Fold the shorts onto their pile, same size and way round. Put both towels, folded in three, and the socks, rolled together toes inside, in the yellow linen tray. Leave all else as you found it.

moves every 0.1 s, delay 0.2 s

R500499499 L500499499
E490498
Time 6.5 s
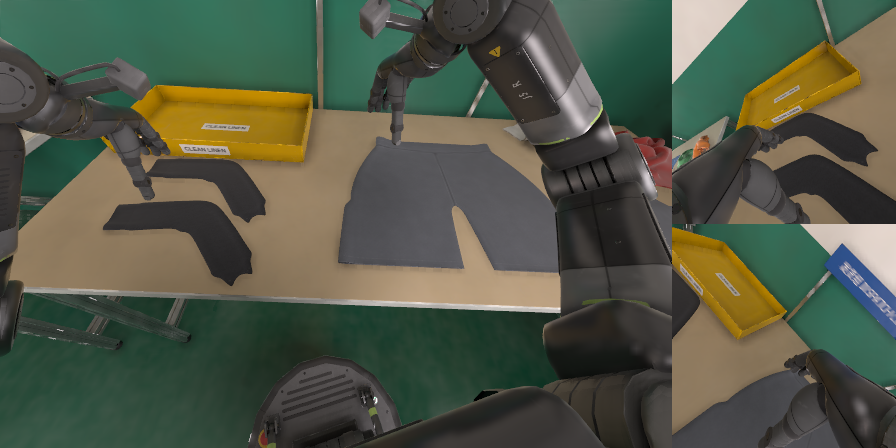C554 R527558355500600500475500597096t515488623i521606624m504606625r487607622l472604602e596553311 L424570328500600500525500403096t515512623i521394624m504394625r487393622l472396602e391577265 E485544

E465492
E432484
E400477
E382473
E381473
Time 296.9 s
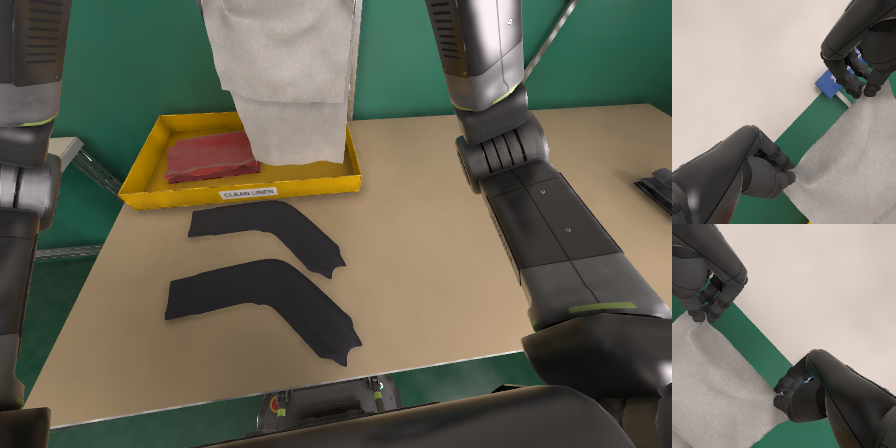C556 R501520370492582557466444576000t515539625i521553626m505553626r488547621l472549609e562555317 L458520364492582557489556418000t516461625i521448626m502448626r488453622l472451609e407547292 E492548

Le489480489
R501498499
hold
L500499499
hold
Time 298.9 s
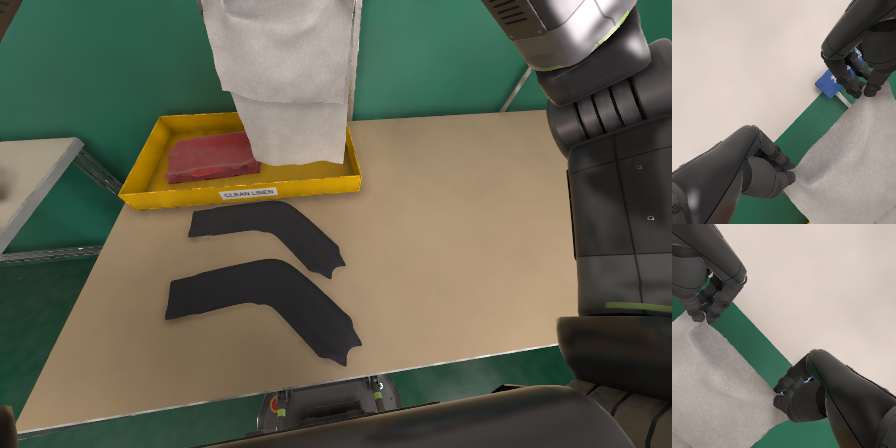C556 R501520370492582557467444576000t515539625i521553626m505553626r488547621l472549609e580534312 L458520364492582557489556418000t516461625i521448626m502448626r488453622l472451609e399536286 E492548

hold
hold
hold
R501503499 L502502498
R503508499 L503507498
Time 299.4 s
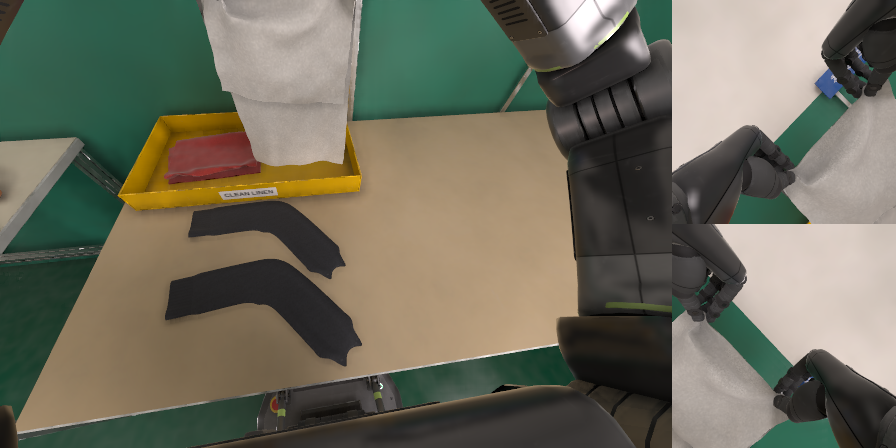C556 R501520370492582557467444576000t515539625i521553626m505553626r488547621l472549609e580535312 L458520364492582557489556418000t516461625i521448626m502448626r488453622l472451609e399536286 E492548

R505512500 L504512499
R505514500 L504514500
R502514503 L502513502
R500511506501500500500 L500512506501500501500
R499509511502500500500e503506500 L498509511502500501500
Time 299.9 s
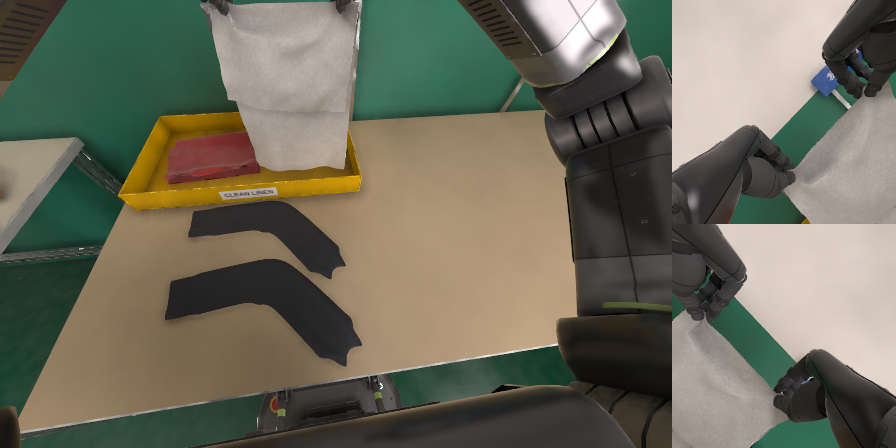C556 R503526371492582557466444576000t515539625i521553626m505553626r488547621l472549609e582538312 L459526364492582557489556418000t516461625i521448626m502448626r488453622l472451609e399538286 E492548

R498508515503500501500 L498508516502500501500
R498507518 L498508518502500500500
R497508520502500500500 L497508519503500500500
R497508519503500500500 L497508518503500500500
R497508516 L497508517503500500500e502505502
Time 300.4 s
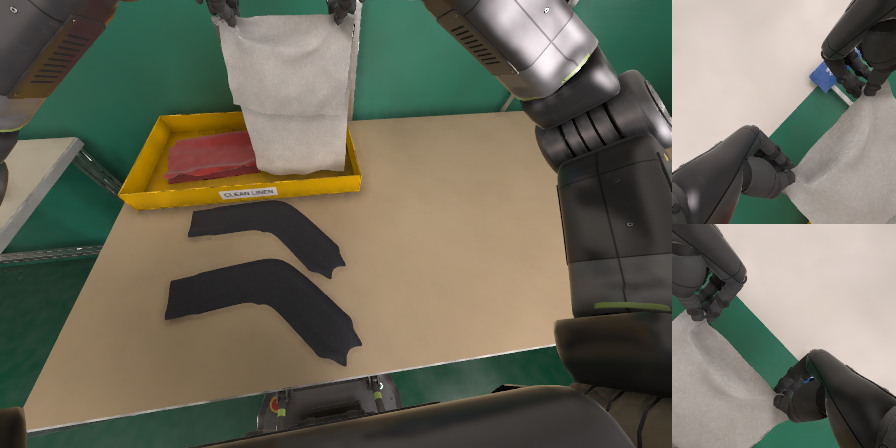C556 R502531378492580559467442574000t515539625i521553626m505553626r488547621l472549609e583541312 L458531372491580559489558419000t516461625i521448626m502448626r488453622l472451609e400542287 E492548

R498509515503500501500 L498509515503500500500
R498510514 L498509514503500501500
R498511514503500500500 L499511514
R498510514503500500500 L498511514502500500500
R499511514503500500500 L498511513503500500500
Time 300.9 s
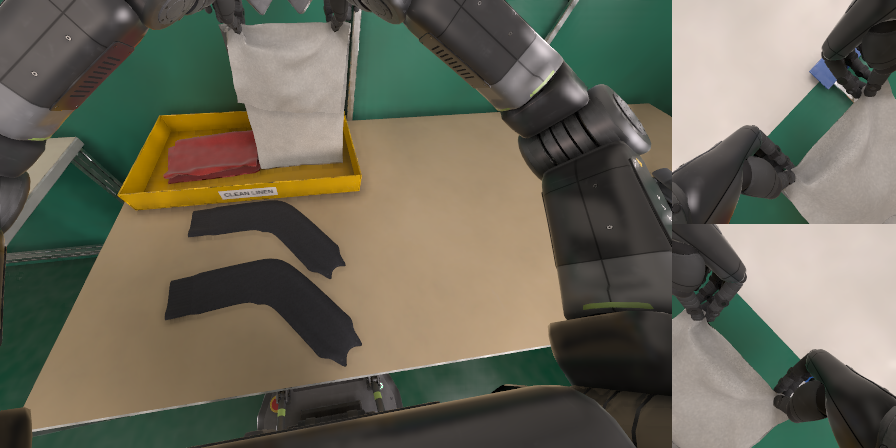C556 R500536387491578562467439572000t515539625i521553626m505553626r488547621l472549609e580545313 L457535381491577563488562422000t516461625i521448626m502448626r488453622l472451609e401546288 E492548

R498510513503500501500 L498510513504500500500
R498511513 L498511513
R498512513502500501500 L498511514503500500500
R498511513503500500500e497506501 L498511514503500501500
R498511513503500500500 L498511513503500501500
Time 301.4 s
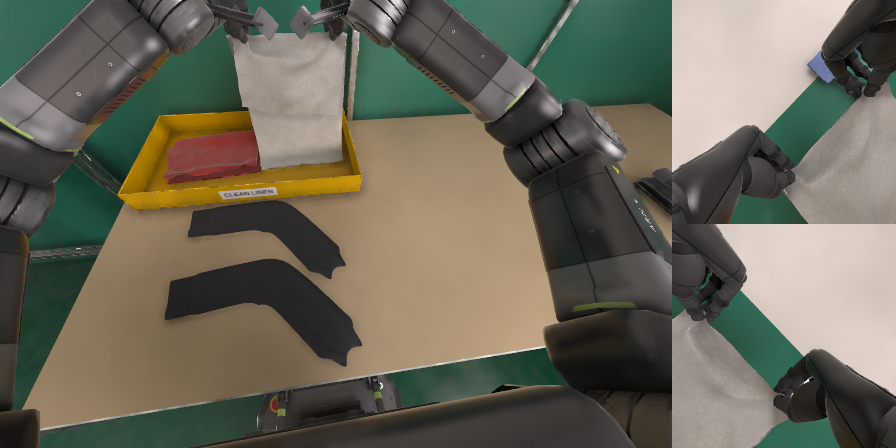C556 R499542395491575565468436569000t515539625i521553626m505553626r488547621l472549609e579550314 L456542389491575566488565425000t516461625i521448626m502448626r488453622l472451609e402550289 E492548

R499510513503500500500 L498511513
R498511513503500501500 L498511513503500500500
R499511513503500501500 L498511513503500500500
R498512513 L498512513503500500500e506506503
R498511513502500500500 L498511513
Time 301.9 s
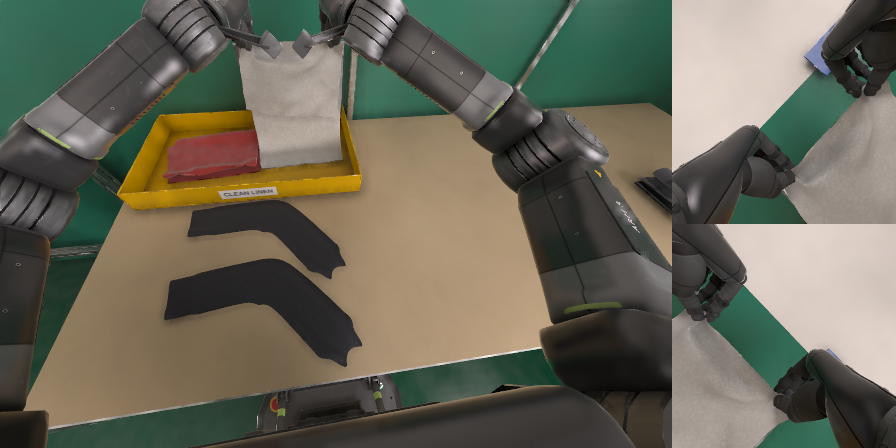C556 R498548402490572569468432566000t515539625i521553626m505553626r488547621l472549609e577553314 L455548396490572569487568428000t516461625i521448626m502448626r488453622l472451609e404555290 E492548

R498511513502500500500 L498510513502500500500
R499511514502500500500 L498511513502500501500
R498511514502500500500 L498511514502500501500
R498510513502500500500 L498511513502500500500
R498511513502500501500 L498510513502500500500
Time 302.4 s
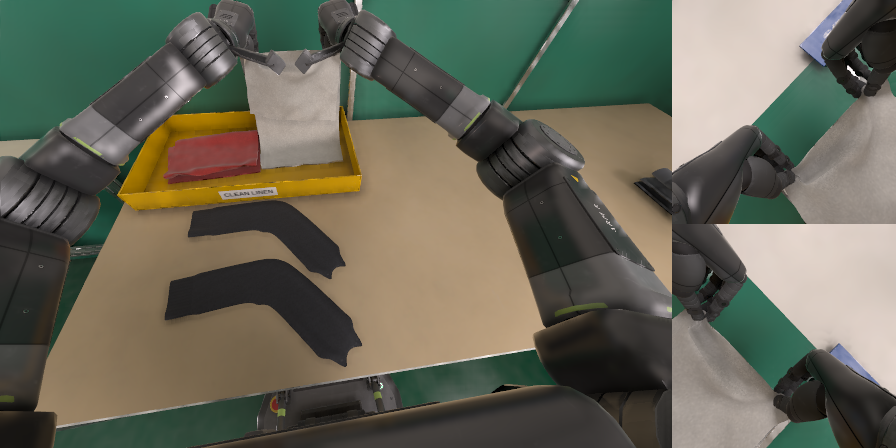C556 R497554410490570571468430564000t515539625i521553626m505553626r488547621l472549609e573557315 L454554404490570571487570430000t516461625i521448626m502448626r488453622l472451609e407558292 E492548

R498510513503500501500 L498510513503500500500
R498511513 L498510513
R498511513502500500500 L498512513502499500500
R498511513502500500500 L498510513
R499511513502500500500 L498511513502500501500
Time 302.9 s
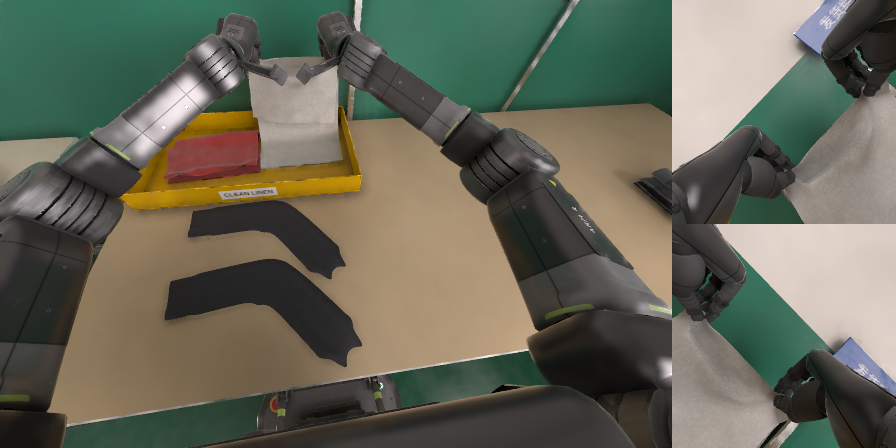C556 R496561418490568573468428562000t515539625i521553626m505553626r488547621l472549609e568561316 L453560411490568573487572432000t516461625i521448626m502448626r488453622l472451609e412561293 E492548

R499510513502500501500 L498510513
R499509512502500501500 L498510512502500500500
R498508510 L499507510502500500500
R499505507501500500500 L499506507502500500500
R499503504501500500500 L500503504
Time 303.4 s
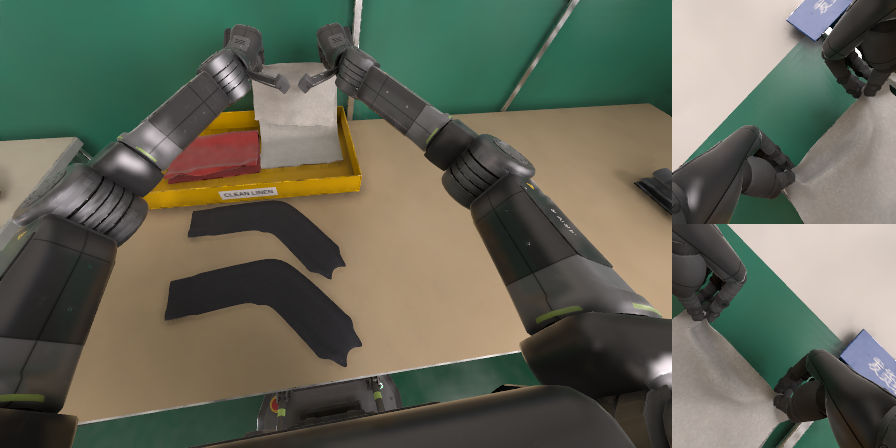C556 R495566425489565575469426560000t515539625i521553626m505553626r488547621l472549609e561564316 L452566419489566575487574434000t516461625i521448626m502448626r488453622l472451609e418564296 E492548

R500501501 L500501501
R500500499501500500500
L500499499
hold
hold
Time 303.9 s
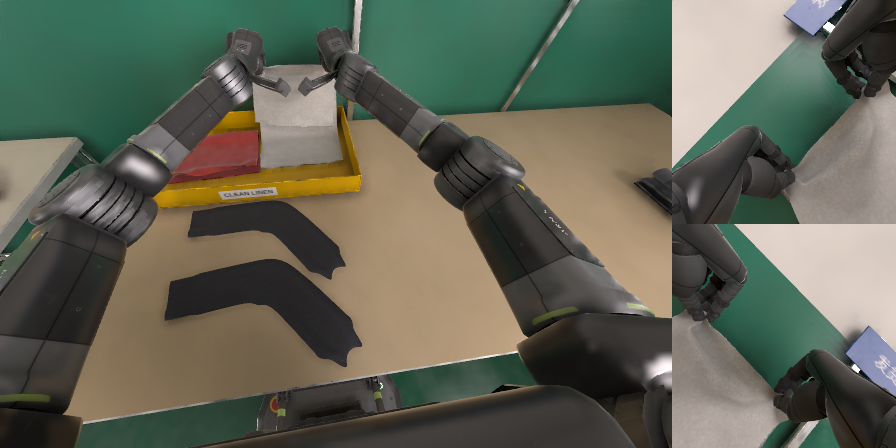C556 R495568427489564576469426559000t515539625i521553626m505553626r488547621l472549609e558565316 L452568421489565576487574434000t516461625i521448626m502448626r488453622l472451609e421565296 E492548

hold
hold
L500498498
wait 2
R500498499
R500499498 L500500497
R501502495499500500500 L500502495
R501506491498500500500 L500505492499500500500
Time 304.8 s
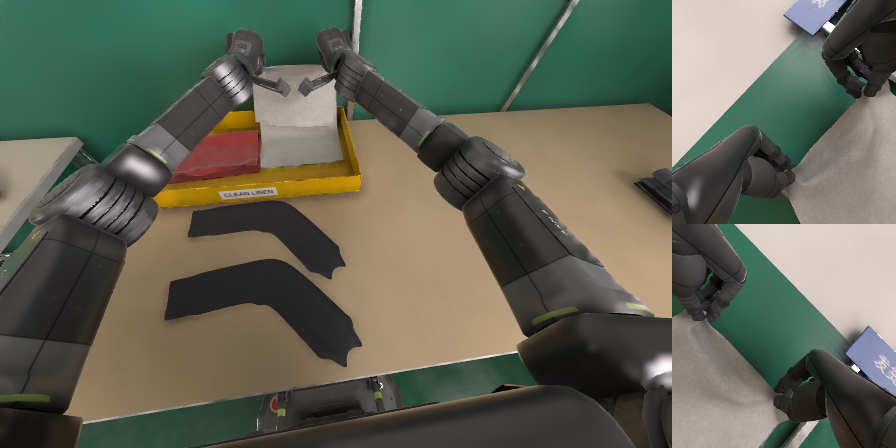C556 R495568427489564576469425559000t515539625i521553626m505553626r488547621l472549609e558565316 L452568421489565576487574435000t516461625i521448626m502448626r488453622l472451609e421565296 E492548

R501508488497500499500e508502499 L500508489497500500500e492502497
R502510487497500499500e509502499 L501510487497500500500e490502496
R502510487497500499500e509503499 L501511486497500499500
R502512487496500500500 L501512486496500499500
R502511487496500499500 L502512486496500500500
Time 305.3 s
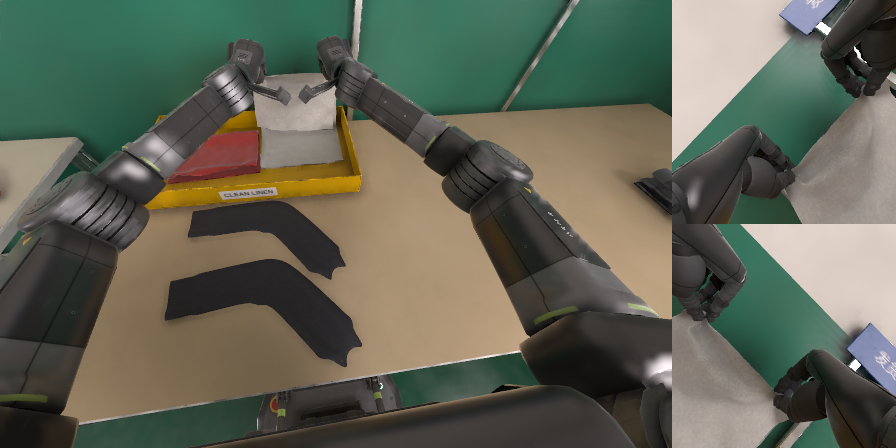C556 R495572422490567573468428562000t515539625i521553626m505553626r488547621l472549609e562566315 L452573416489567574487572432000t516461625i521448626m502448626r488453622l472451609e417567295 E492548

R502510487496499499500 L502511487496500500500
R502510487495499498500 L502511487495501500500
R502511486495499498500 L501510487494501500500
R502510486495498498500 L502510486494501500500
R502511487495498498500 L502510486495501500500
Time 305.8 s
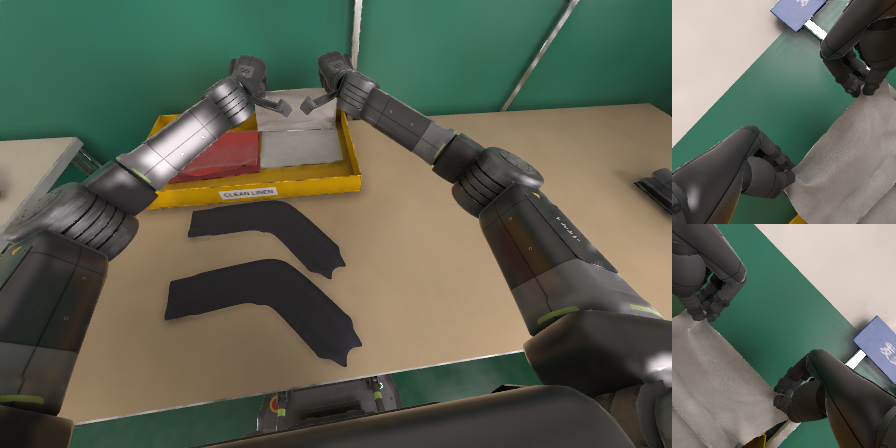C556 R496578417490572568467433566000t515539625i521553626m505553626r488547621l472549609e567568314 L452579410490572569487568427000t516461625i521448626m502448626r488453622l472451609e412569292 E492548

R502510487495498499500 L502511487495501501500
R502511487495499499500 L501511487494501501500
R502511487494499498500 L502511486494501500500
R502510487494499498500 L502510486495501500500
R503509487495499498500 L502510486495501500500
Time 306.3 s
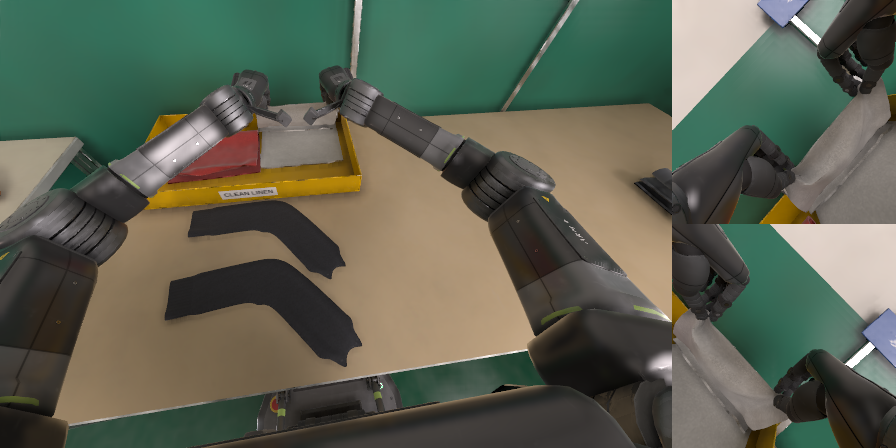C556 R497585410491579561463441571000t515539625i521553626m505553626r488547621l472549609e572569313 L453585403491579561485559421000t516461625i521448626m502449625r488453622l472451609e409570290 E492548

R502510487495498498500e507498499 L502510487494501500500
R502511487495498498500e506497499 L501510487494501500500
R502510486495499498500 L502510486494501500500
R502510486494499498500 L502509486495502500500
R502510486494498499500 L502510486494502500500e494497498
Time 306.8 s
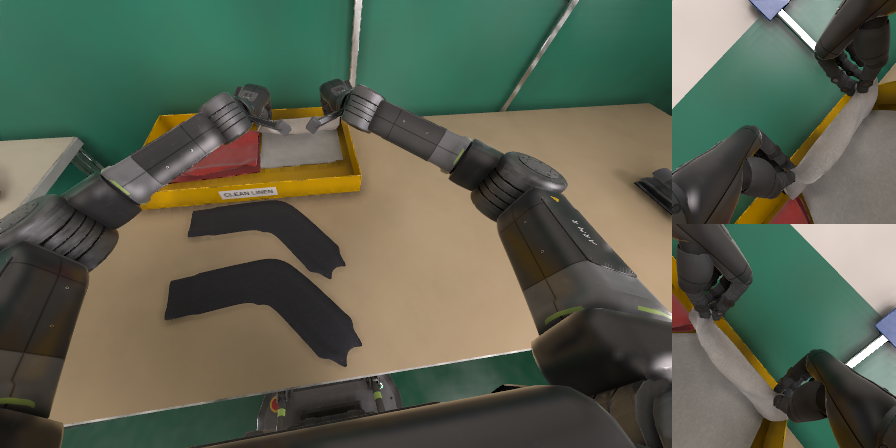C556 R498592403492584553459449575000t515539625i521553626m505553626r488547621l472549609e576569313 L454592396492584553484551416000t516461625i521448626m503449625r488453622l472451609e405571288 E492548

R502510486494498499500 L501511486494502500500
R502510486494498498500 L502510486494501500500
R502509486494499498500 L502510486494501500500
R502509487495499498500 L502509487494501500500
R502508488495499499500 L501508488495502500500
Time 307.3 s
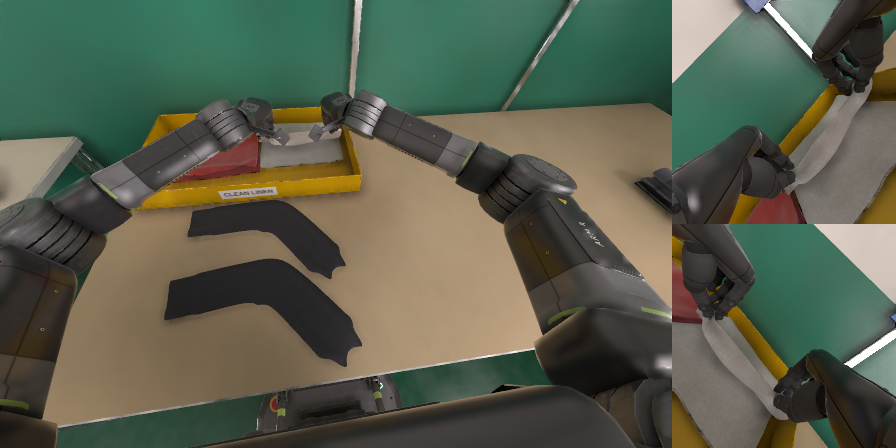C556 R499597397493589545456457579000t515539625i521553626m505553626r488547621l472549609e579569312 L455597390493589546481544412000t516461625i521448626m503449625r488453622l472451609e402570286 E492548

R502507490496498499500 L501506490496502500500
R502504492497499499500 L501504492497501500500t503466483i498522490
R501502495 L501502495
R500500497
hold
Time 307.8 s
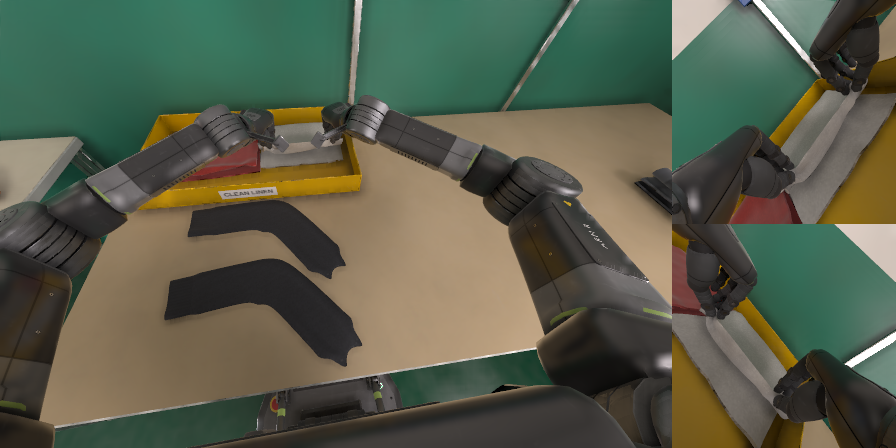C556 R500601391494593537453464581000t515539625i521553626m505552626r488547621l472549609e581570311 L456602384495592538479536409000t516461625i521448626m503449625r488453622l472451609e400571285 E492548

hold
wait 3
R501500497499499500500 L500500497499500500500
R501502495498499499500 L500502495498500500500
R501504493497499499500 L501504493496501500500
R501505491496499499500 L501505491495501500500
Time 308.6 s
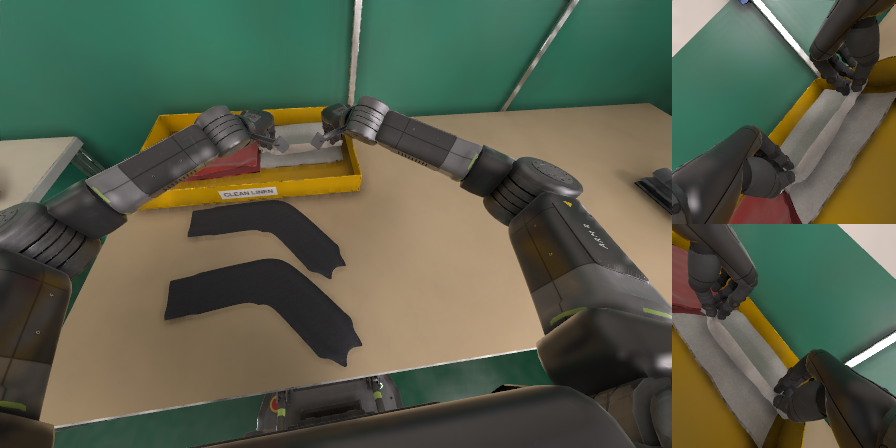C556 R500602390494593536453465581000t515539625i521553626m505552626r488547621l472549609e581570311 L456602384495593537479535409000t516461625i521447626m503449625r488453622l472451609e400571285 E492548

R502506490496499499500 L501505490495501500500
R502507490496499499500 L501506489496501500500
R502507490496499499500 L501507490496501500500
R502506490495499499500e502497500 L501507490495501500500
R502505491496499499500e502496500 L501505491495501500500
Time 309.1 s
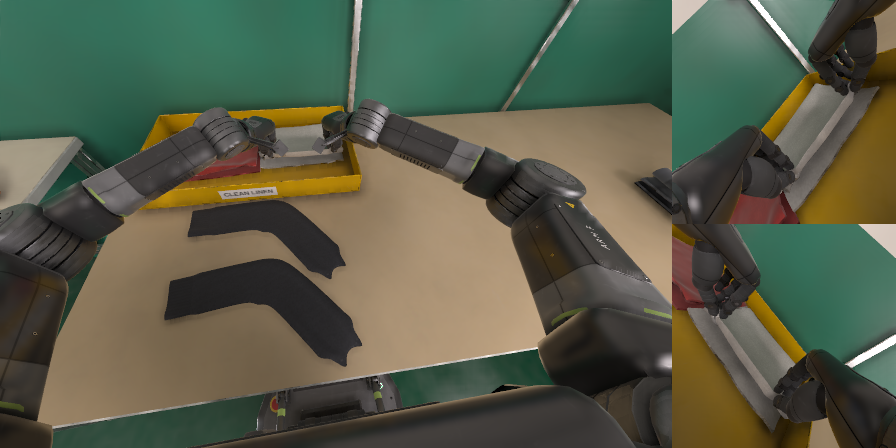C556 R500606386495595530451471582000t515539625i521553626m505552626r488547621l472549609e582570311 L457605379495595530478529407000t516461625i521447626m503449625r488453622l472451609e399571284 E492548

R502504492497499499500 L501504492496501500500
R501504494497499499500 L501503494
R501502495 L500503495498500500500
R500500497 L500501497
hold
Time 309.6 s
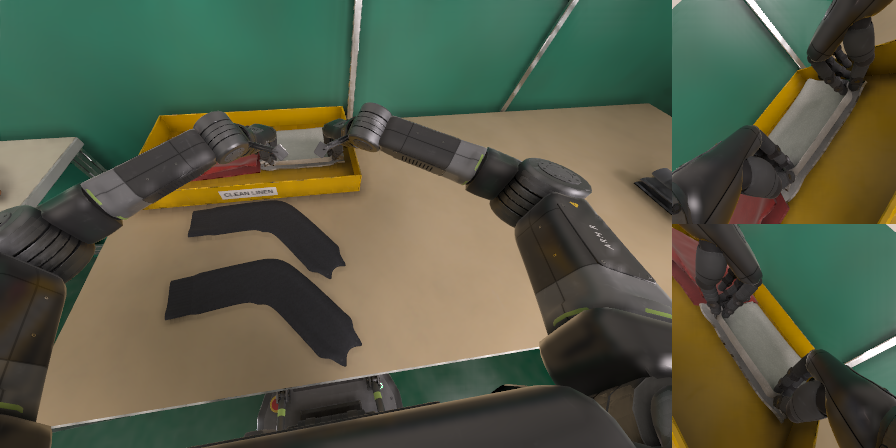C556 R501609382496597524449478583000t515539625i521553626m505552626r488547621l472549609e584570310 L457608376496597524476523406000t516460625i521447626m503449625r488453622l472451609e399571284 E492548

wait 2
R500499499499500500500t503529486i498482492m500493496r499502501l499503500 L500499498499500500500t503471486i498519492m502506497r499497500l500497500
R500498498498500500500t501510495i499498498m499505499r500508501l498512501 L500499497498501500500t500490495i500503498m501494499r499489501l498489502
R500498497498500500500t500487500i500515500m499514500r498527502l499523501 L500498497498501500500t499512499i500485500m500481500r499478502l499478501
R500498497497500500500t500478500i499519499m500519500r499529501l501524500 L501498497498500499500t498521500i499480500m500477500r500479500l500477500
R500498497497500499500t500476500i499518499r501519500 L501498498498500499500t499525501i498480499m501479501r501486499
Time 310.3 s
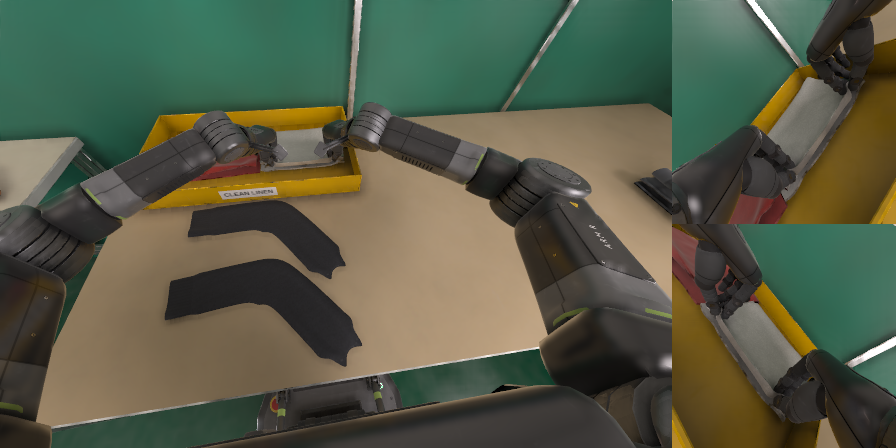C556 R501609382497597523449479583000t515539624i522554626m504553625r487549622l471552610e583569310 L457609375496597522476521405000t517461625i523447627m504448625r487450622l472448610e399571284 E492548

R500497497t500487500i500512499m500511500r501507498l502508499 L501498498497500499500t499514500m501490500r501492498l501492499
R500498497498500500500i500505500 L501498497t500504500i499495499m501498500r501494499l501495499
R500498497498501500500t500501500r500500499l500502500 L502498497498500500500m500501500r500495500
R500498497497501500500 L501498497498500500500i501500500
R500498497497500499500 L501498497497500500500
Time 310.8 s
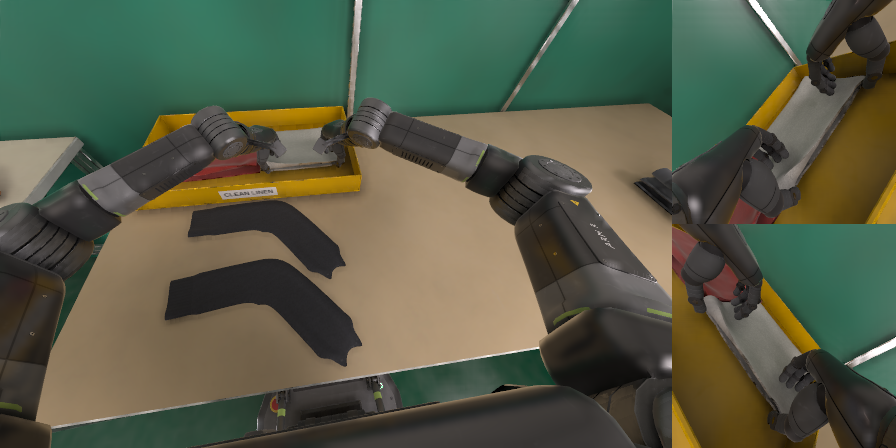C556 R501609380497598518449483584043t515517624i521575625m504574625r487576622l473577610e583569311 L458609374497598518476517404044t515483624i520424626m504423625r488427621l472424610e399570284 E492548

R500498498
R500498497498500500500 L501498498498500499500
hold
hold
R500499499
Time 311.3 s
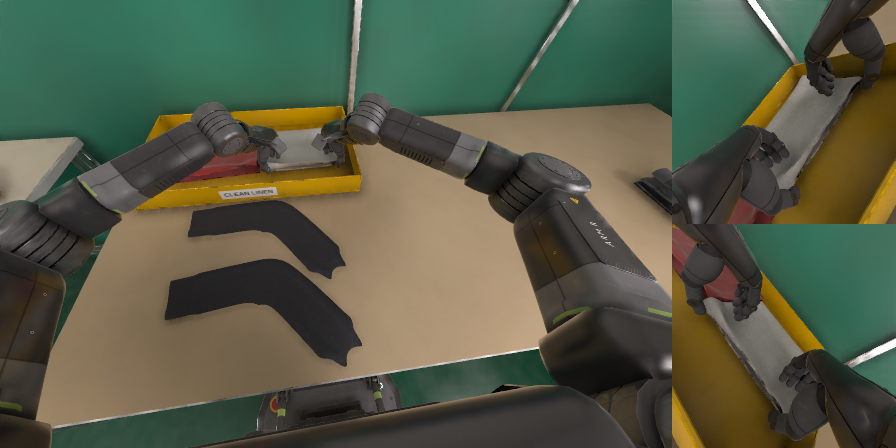C556 R501608379498599514449487585042t515518624i521576626m504575625r487576622l472578610e582568311 L458609373498599514476513404043t515482624i521424625m504424625r487424622l472422609e399570285 E492548

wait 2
R500490499t500494500i500505500m500506500r500506500l500506500 L501490498t500506500i500495500m500495500r500494500l500495500
R500480499i500506500 L501480498i500494500m500494500l501495500e500488503
R500468499 L500468499
R500463499m500502500r500502500 L500463499r500498500l500498500
R500464499t500499500 L500464499t500501500
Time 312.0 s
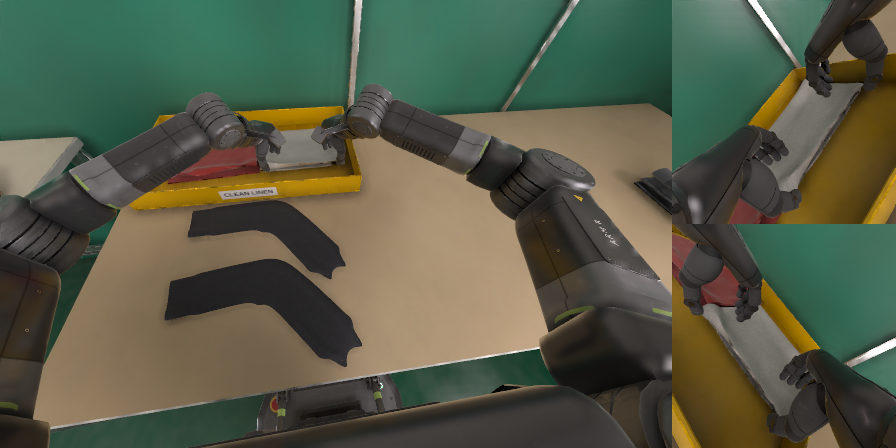C556 R501605379498599513450487585050t515514624i521579626m504580625r487580622l472583610e582566311 L458605373498599514476513404050t515486624i521421626m504420625r487420622l472418609e399567285 E492548

R500471499 L500471499
R501480498499501500500 L498480498499499500500
R502484498498502499500 L497484497498498500500
R504487496498503499500 L493486495498497500500
R505487494498503500500e502490500 L490488493498497500500
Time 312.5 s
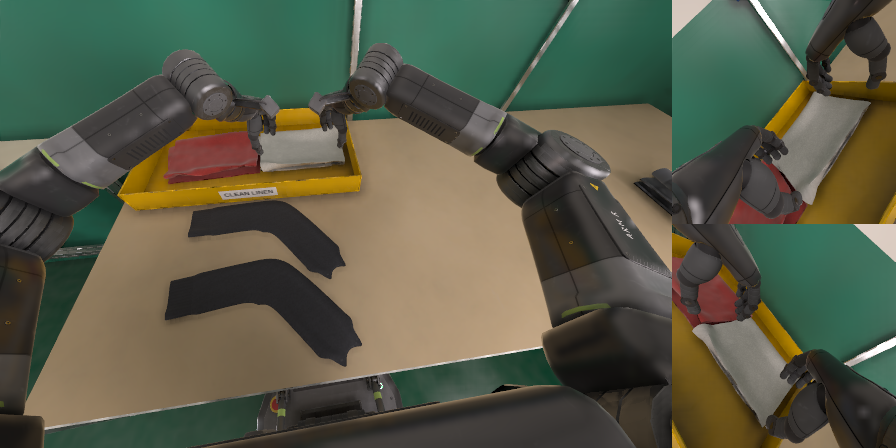C556 R501590379498599513450488586054t515512624i521581626m504582625r487582622l472584610e582560313 L458590372498599513477512403055t515488624i521419625m504418625r487418622l472416609e399560286 E492548

R507489492498503500500 L486489491498497499500
R509489491498503500500 L484489489498497499500
R511490490498503500500 L480490487498497499500
R512490489498503500500 L478490485498497500500e484494488
R514491486498503500500 L474491483498497500500e481494484
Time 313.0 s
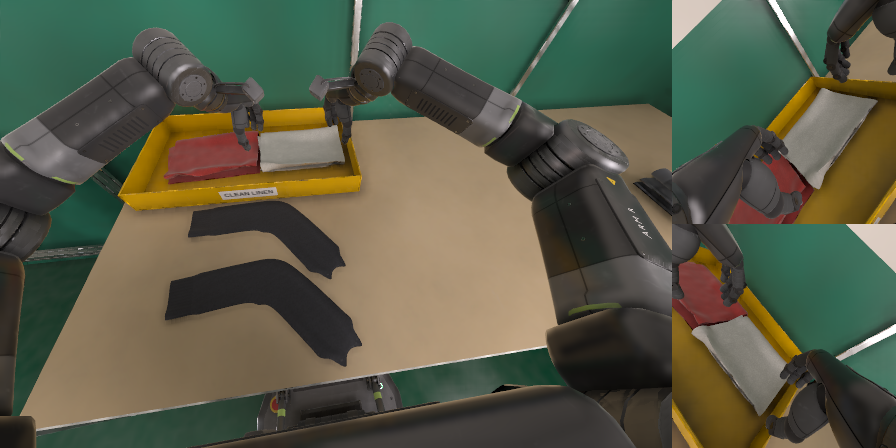C556 R504584376499600509455491589054t515512624i521581626m504582625r487582622l472584610e583556313 L451584369498600509483509402055t515488624i521419625m504418625r487418622l472416609e396558284 E492548

R515492485498503500500 L472492481498497500500e480495482
R516491484499503500500 L469491480498498499500
R517493483498503499500 L467493478498498499500
R519494481498503500500 L464494477498497500500
R520495480498503500500 L461495475498497500500
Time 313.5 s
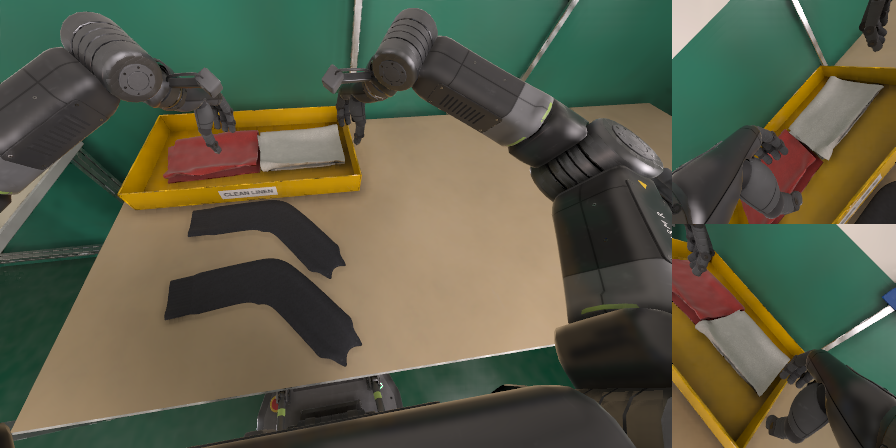C556 R512580369499600507460494591054t515512624i521581626m504582625r487582622l472584610e590554310 L437580359499600506487506401055t515488624i521419625m504418625r487418622l472416609e386555276 E492548

R522495478498503500500 L459495473498497500500
R523495478497503499500 L456495472498497499500
R525496476497503499500 L454496470498497500500
R525497476498503500500e523496484 L453496470498498500500e481495460
R524498477498502500500 L456497471498498500500
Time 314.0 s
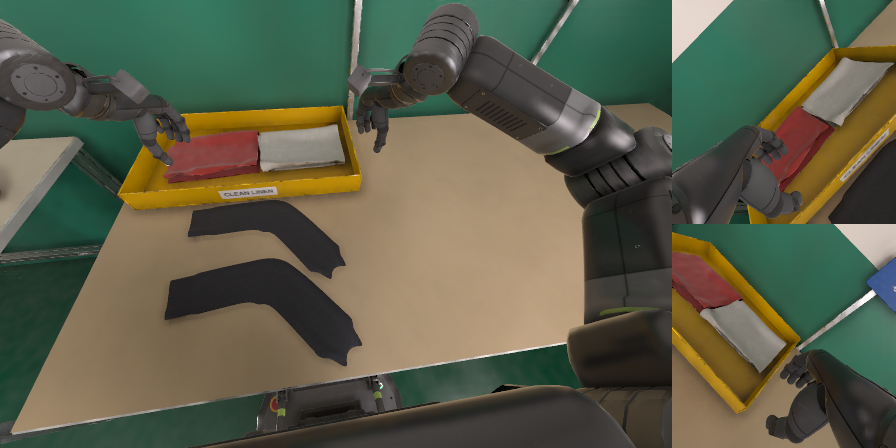C556 R522578358500600503465497594054t515512624i521581626m504582625r487582622l472584610e600553305 L416578346500600503493503400055t515488624i521419625m504418625r487418622l472416609e374555260 E492548

R521498480498502500500 L461497475498498499500
R516499484 L470499480498498500500
R512499489499501500500 L478499486
R507500494 L489499492499499500500
L496499497
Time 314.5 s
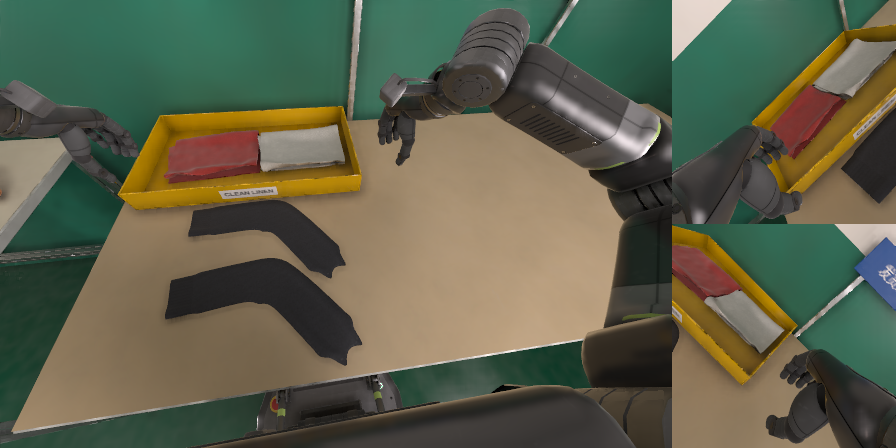C556 R532577349500600501468499595054t515512624i521581626m504582625r487582622l472584610e611552298 L397577334500600500496500400055t515488624i521419625m504418625r487418622l472416609e367553242 E492548

R501499499
hold
hold
hold
hold
L502499499
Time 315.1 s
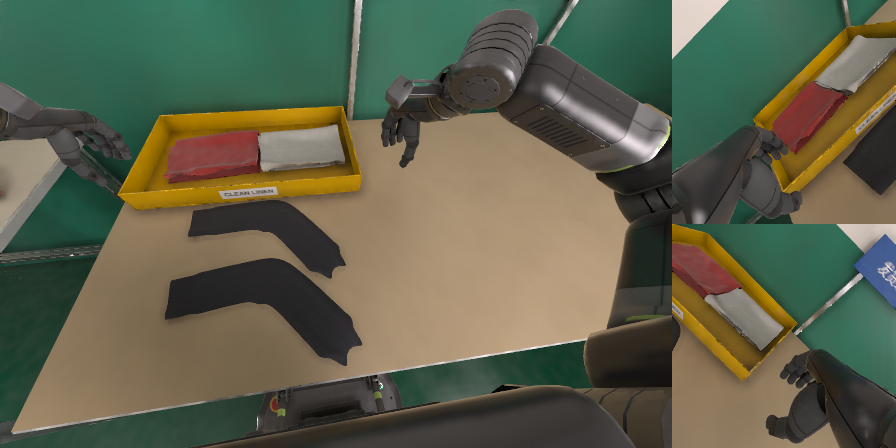C556 R534577348500600500469500595054t515512624i521581626m504582625r487582622l472584610e612552296 L395577333500600500497500400055t515488624i521419625m504418625r487418622l472416609e366553239 E492548

hold
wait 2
R501496499 L500496499
R501488498e496502501 L500488498501500500500e502498501
R501479498e492500500 L501478498e504495502
R501473498501500500500e491495499 L501471498e505490504
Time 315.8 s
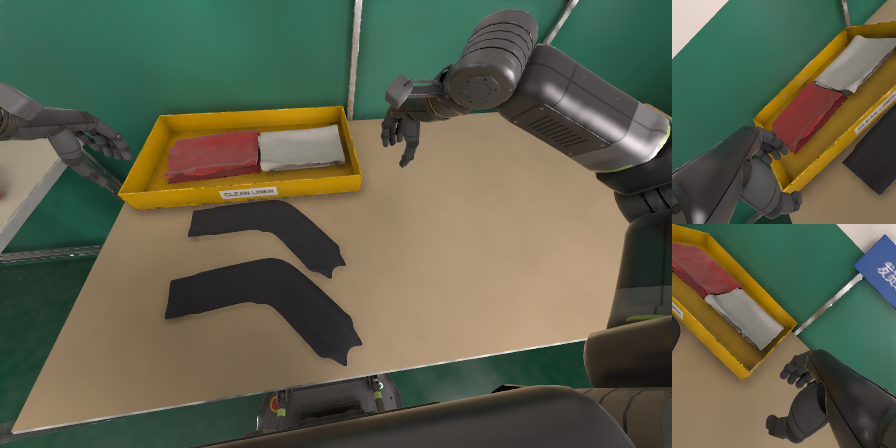C556 R534577348500600500469500595054t515512624i521581626m504582625r487582622l472584610e612552296 L395577333500600500497500400055t515488624i521419625m504418625r487418622l472416609e366553239 E492548

R501472498e490492500 L501471498e506489506
R501476499e491491499 L501476499e506489505
R500479500e492489498 L501479501e506488504
R500479500e492488498 L501479501e506487504
R500480500e492491498 L501480500e506489504
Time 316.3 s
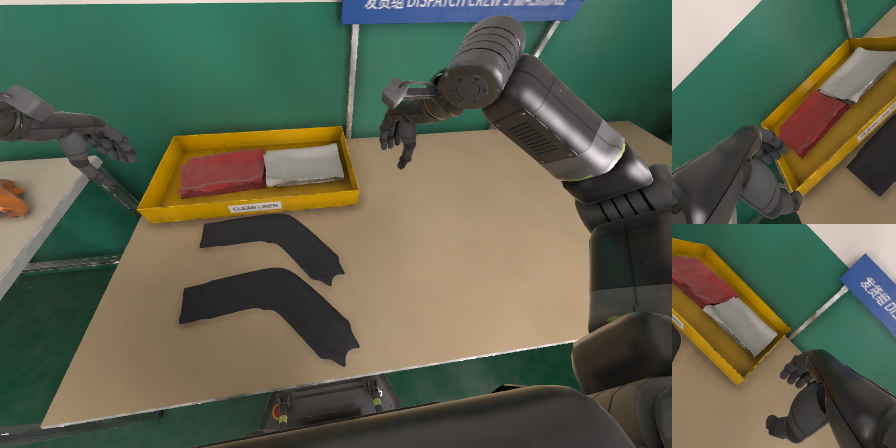C553 R533576353500600501468499595054t515512624i521581626m504582625r487582622l472584610e607561302 L394576338500600501497501400055t515488624i521419625m504418625r487418622l472416609e368560247 E492548

R501486500499500500500e492494497 L501486499e506491503
R501494500e493501498 L500494500499500500500e505498503
Re496504499 Le503502503
hold
L501497499
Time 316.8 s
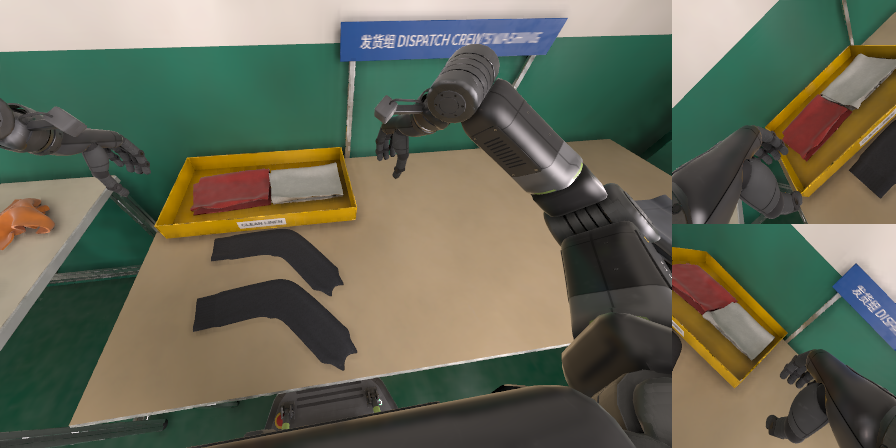C551 R532581359500600500468500595054t515512624i521581626m504582625r487582622l472584610e603569306 L393581344500600500497500400055t515488624i521419625m504418625r487418622l472416609e370568254 E492548

hold
hold
R501499499 B497502498
B490507494
B479514487
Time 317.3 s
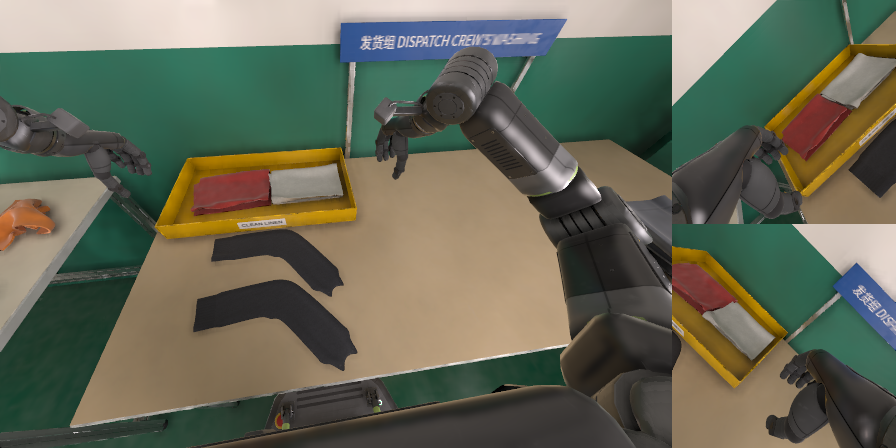C551 R532581359500600500468500595054t515512624i521581626m504582625r487582622l472584610e602570306 L393581344500600500497500400055t515488624i521419625m504418625r487418622l472416609e370568254 E492548

B468522481
B458529475
B451534470
B447537467
B445538466
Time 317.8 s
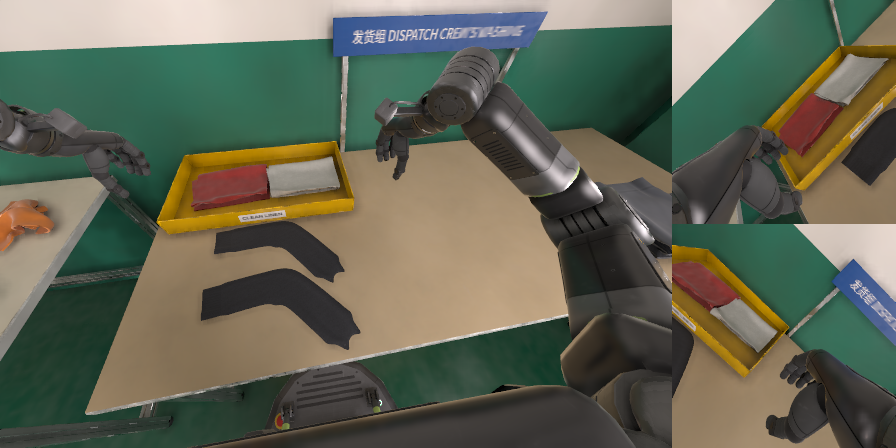C551 R532581358500600499468501595054t515512624i521581626m504582625r487582622l472584610e602570304 L393581343500600499497499400055t515488624i521419625m504418625r487418622l472416609e369568252 E492548

B446538467
B450535469
B457531473
B464524478
B475517485
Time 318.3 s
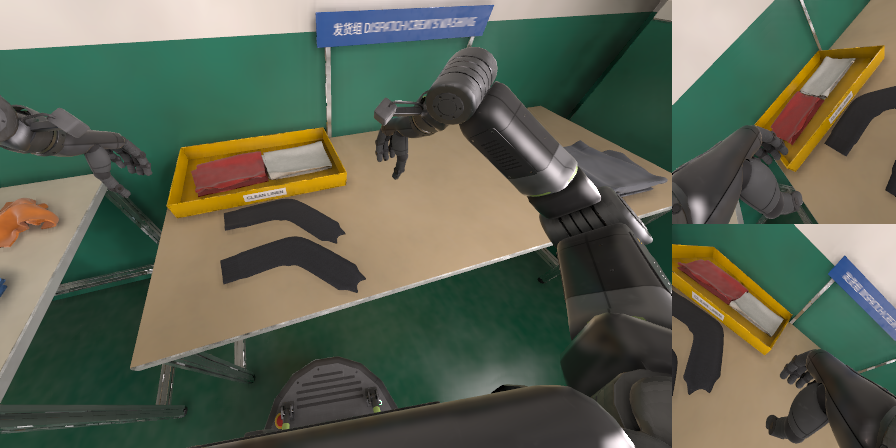C551 R532581359500600500468500595054t515512624i521581626m504582625r487582622l472584610e602570307 L393581344500600500497500400055t515488624i521419625m504418625r487418622l472416609e370568255 E492548

B486509492
hold
hold
hold
hold
